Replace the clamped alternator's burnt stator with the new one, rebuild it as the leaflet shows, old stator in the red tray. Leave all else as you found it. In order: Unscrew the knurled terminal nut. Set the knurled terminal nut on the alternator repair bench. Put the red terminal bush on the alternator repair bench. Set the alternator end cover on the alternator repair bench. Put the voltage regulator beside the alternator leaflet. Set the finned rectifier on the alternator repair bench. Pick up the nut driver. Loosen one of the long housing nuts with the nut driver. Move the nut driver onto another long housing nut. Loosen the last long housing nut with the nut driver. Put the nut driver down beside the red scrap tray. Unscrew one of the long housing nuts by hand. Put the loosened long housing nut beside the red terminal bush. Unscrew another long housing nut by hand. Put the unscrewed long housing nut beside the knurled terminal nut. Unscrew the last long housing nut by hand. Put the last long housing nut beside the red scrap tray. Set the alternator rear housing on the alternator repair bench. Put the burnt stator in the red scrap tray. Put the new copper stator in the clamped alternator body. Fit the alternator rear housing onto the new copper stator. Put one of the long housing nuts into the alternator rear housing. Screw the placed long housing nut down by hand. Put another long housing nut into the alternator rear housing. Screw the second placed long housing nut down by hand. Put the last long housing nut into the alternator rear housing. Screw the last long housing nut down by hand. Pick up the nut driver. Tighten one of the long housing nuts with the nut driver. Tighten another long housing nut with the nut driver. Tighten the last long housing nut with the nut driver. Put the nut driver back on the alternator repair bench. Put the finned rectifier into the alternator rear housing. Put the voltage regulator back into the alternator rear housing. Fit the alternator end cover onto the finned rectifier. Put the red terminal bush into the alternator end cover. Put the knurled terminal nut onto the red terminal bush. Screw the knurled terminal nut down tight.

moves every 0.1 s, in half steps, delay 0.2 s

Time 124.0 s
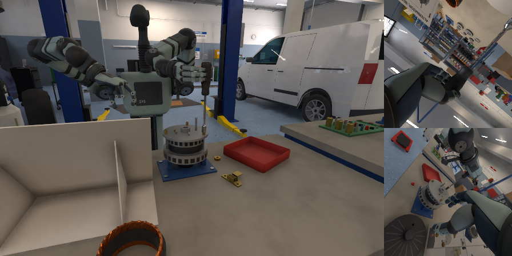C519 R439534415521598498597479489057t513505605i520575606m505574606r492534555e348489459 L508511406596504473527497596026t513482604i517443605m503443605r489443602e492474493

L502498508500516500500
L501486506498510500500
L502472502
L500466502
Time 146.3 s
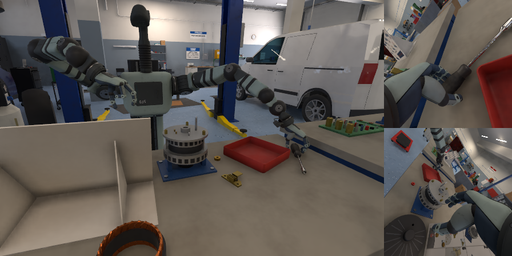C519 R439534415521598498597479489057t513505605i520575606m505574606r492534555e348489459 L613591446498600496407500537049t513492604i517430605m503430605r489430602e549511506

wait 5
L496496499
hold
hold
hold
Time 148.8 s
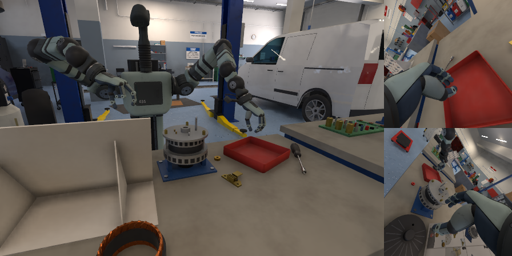C519 R439534415521598498597479489057t513505605i520575606m505574606r492534555e348489459 L562565439499600498417501556011t513470603i518448604m503445605r489445602e536482514

L396468489502512500500
L398468490502512500500
L398468488502514500500
L398468488500514500500
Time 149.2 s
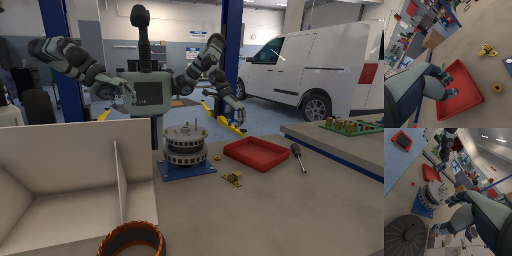C519 R439534415521598498597479489057t513505605i520575606m505574606r492534555e348489459 L538558436499600499424500565018t512476604i518445605m503445605r489445602e527475512

L398468490500514500500
L398468490500512500500
L402470490502512500500
L410472490502512500500e454492485
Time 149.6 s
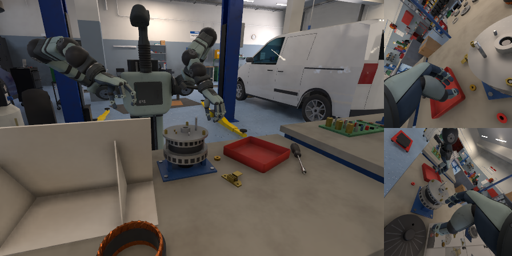C519 R439534415521598498597479489057t513505605i520575606m505574606r492534555e348489459 L516551434500600499431500572018t512476605i518445605m503445605r489445602e516470510

L429478494500510500500
L453484498500506500500
L477490499
L494496501500502502500
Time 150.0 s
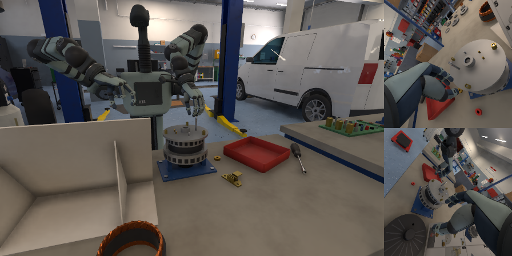C519 R439534415521598498597479489057t513505605i520575606m505574606r492534555e348489459 L499546432500600500436500577018t512476605i518445605m503445605r489445602e505467508

hold
L503500504
hold
hold
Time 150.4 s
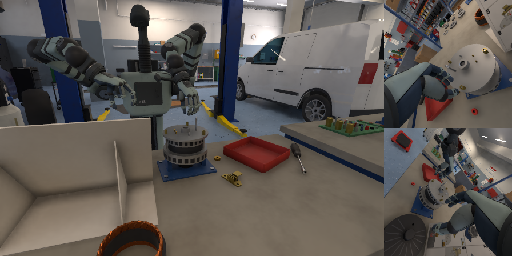C519 R439534415521598498597479489057t513505605i520575606m505574606r492534555e348489459 L494545431500600500438500578018t512476605i518445605m503445605r489445602e504467508

hold
hold
L503500504
L505500503
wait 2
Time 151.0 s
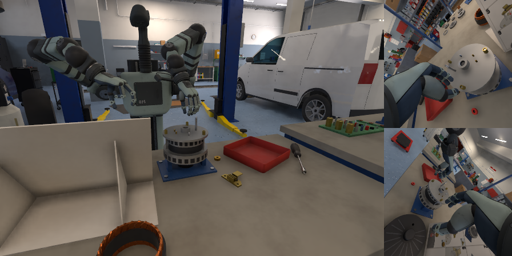C519 R439534415521598498597479489057t513505605i520575606m505574606r492534555e348489459 L494545431500600500438500578018t512476605i518445605m503445605r489445602e504467508

hold
L500520500
L499540496
L501546496
L500538500
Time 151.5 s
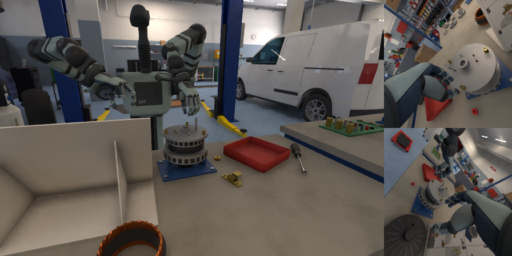C519 R439534415521598498597479489057t513505605i520575606m505574606r492534555e348489459 L495545431500600500438500578018t512476605i518445605m503445605r489445602e504467507

L494522511
L490508522
L502498528
L521498524i500501500
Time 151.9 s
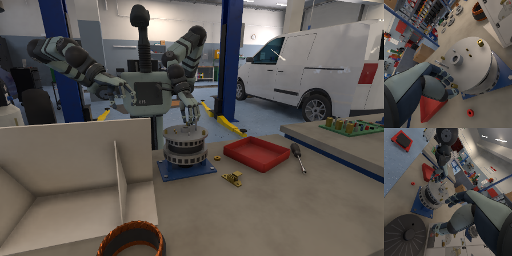C519 R439535415521598498597479489057t513505605i520575606m505574606r492534555e348489459 L494555431500600500438499578018t512476605i518445605m503445605r489445602e504470503

L535500501
L534498477i500504500
L512500469i500501500
L488500474
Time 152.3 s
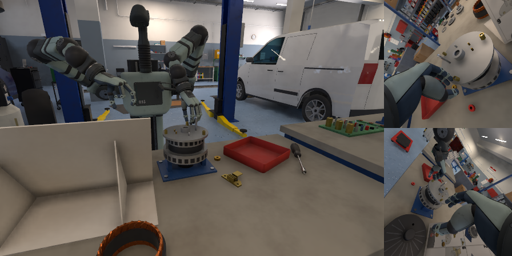C519 R439534416521598498597479489057t513505605i520575606m505574606r492534555e348489459 L497554434500600500438500579019t512476605i518445605m503445605r489445602e507469505

L475498479
L468496484t502499500
L447498492
L433498502498500500500t511496500
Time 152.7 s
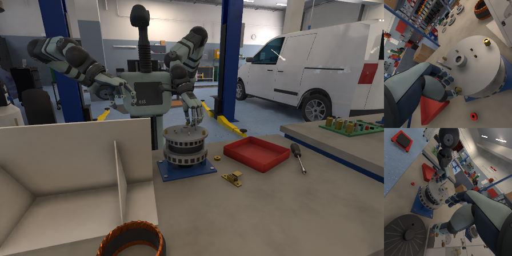C519 R439534415521598498597479489057t513505605i520575606m505574606r492534555e348489459 L497555428500600501438499578020t507478604i518446605m503445605r489445602e505471501

L464500514
L505498525t501499500
L531498530
L537500533r501504499
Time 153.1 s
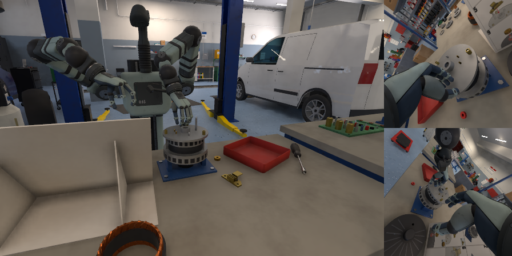C519 R439534415521598498597479489057t513505605i520575606m505574606r492534555e348489459 L487555428500600500438500579018t513476604i518446605m503445605r489444602e498470500

L537500533t499500500m500501500
L534498528m500504500r500501500
L538500505m500502500
L534498477e519514484
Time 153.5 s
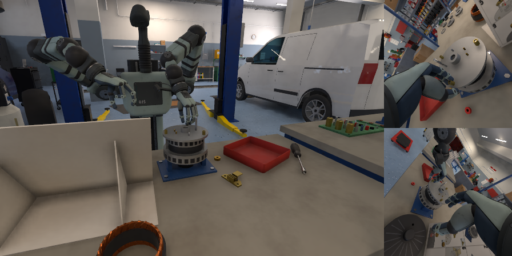C519 R439534415521598498597479489057t513505605i520575606m505574606r492534555e348489459 L493555432500600500438500579019t513476605i518445606m504443605r490445602e504469504

L514500467
L488500472
L473498479
L466496484
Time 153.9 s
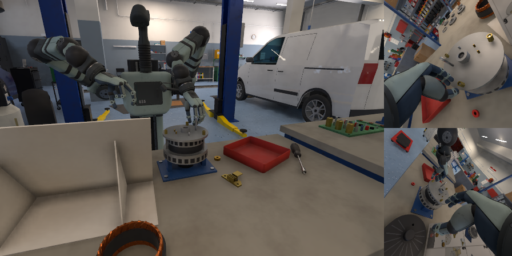C519 R439534415521598498597479489057t513505605i520575606m505574606r492534555e348489459 L499554430500600500438500578018t513476605i518446605m504446605r489445602e507470503

L445498493
L431498502t512500501
L460498512t510497500
L505500524t502499500
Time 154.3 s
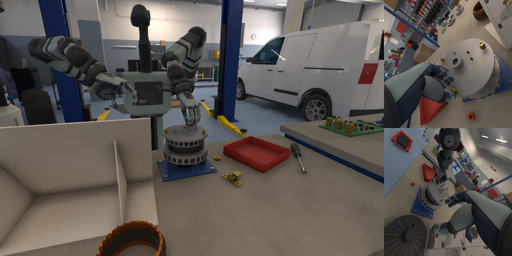C519 R440534416521598498597479489057t513505605i520575606m505574606r492534555e348489459 L493555428500600500438500578020t506479604i518446605m504446605r489445602e502471500

L531498530t499499500
L540500535r500503499
L538498535
L535500530t499500500
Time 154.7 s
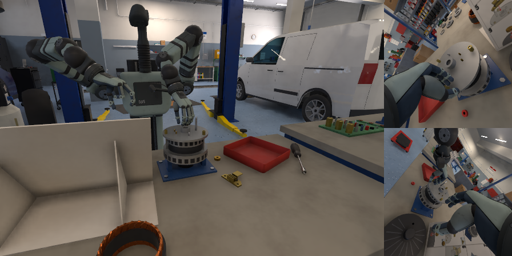C519 R439535415521598498597479489057t513505605i520575606m505574606r492534555e347489459 L490555430500600500438500579018t514476605i518446605m504445605r489443603e501470501

L537500503
L534498475
L514500467
L488500474
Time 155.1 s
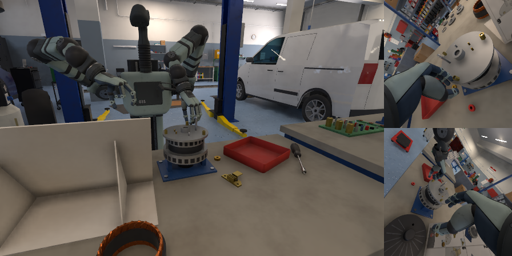C519 R439534416521598498597479489057t513505605i520575606m505574606r492534555e348489459 L497554434500600500438500579018t513476605i518445605m504446605r489445602e507469505

L474498481
L468496484
L447498492t506500500
L429498500t512499501
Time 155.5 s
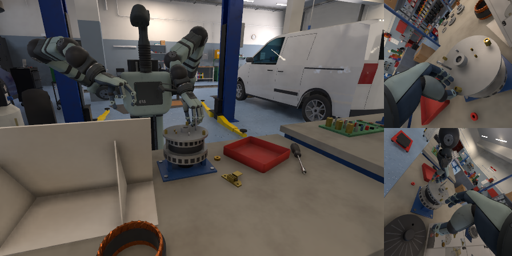C519 R439534415521598498597479489057t513505605i520575606m505574606r492534555e348489459 L497555428500600501438500578018t507476604i518446605m504446605r489445602e505471501

L458498513t513497500
L503498524t503499500e516498509
L533498530t498500500
L537500533t497500500r500504499
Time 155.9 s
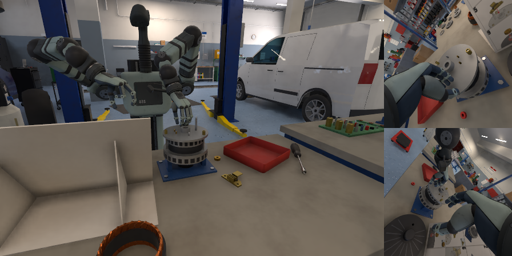C519 R439534415521598498597479489057t513505605i520575606m505574606r492534555e348489459 L487555428500600500438500579018t513477605i518446605m504446605r489445602e498470499

L523500524
L507500513r500501500
hold
hold
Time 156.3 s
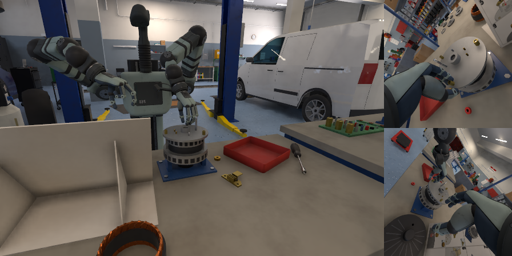C519 R440534415521598498597479489057t513505605i520575606m505574606r492534555e348489459 L493554433500600500438500579019t513476604i518444606m504444606r490445602e504469503

L515500515i499503499
L529500521i499504499m500502499
L540500504m500501500
L534498477i499505499m500499500
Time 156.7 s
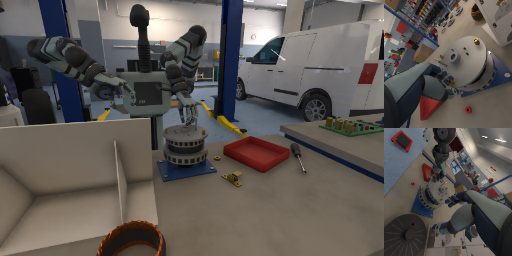C519 R439534415521598498597479489057t513505605i520575606m505574606r492534555e348489459 L493554433500600500438500579020t513476604i518442606m503445605r489445602e505469504

L512498467i501500500m500499500
L488500474i500499500
L476498481
L468496484
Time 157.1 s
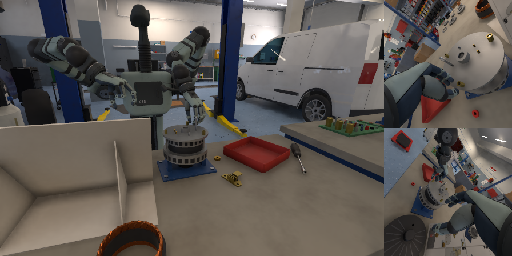C519 R439534416521598498597479489057t513505605i520575606m505574606r492534555e348489459 L499555430500600500438500578017t513476604i517447605m503445605r489445602e508471503

L447498492t506499500
L431498502t511497500
L462500514
L505500524t501499500
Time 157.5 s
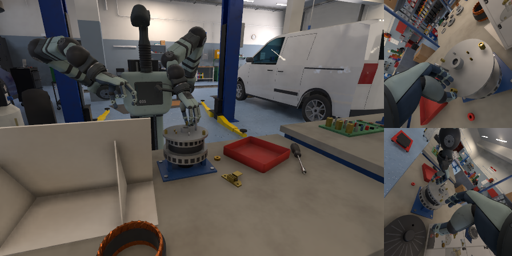C519 R440534416521598498597479489057t513505605i520575606m505574606r492534555e348489459 L493554428500600500438500579021t508479604i517446605m503445605r489445602e502471500

L533498530
L538498535
L535498534t499500500
L532500526
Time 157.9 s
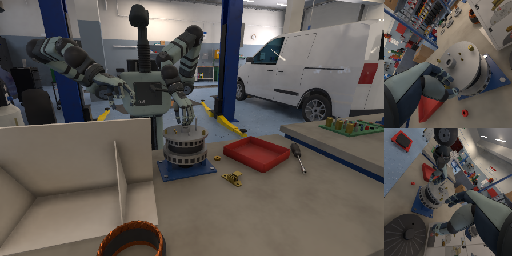C519 R439535415521598498597479489057t513505605i520575606m505574606r492534555e348489459 L490555430500600500438500579018t514476604i517446605m504444605r489443603e502470501

L540500504i500504500
L536498476
L514500469
L488500474
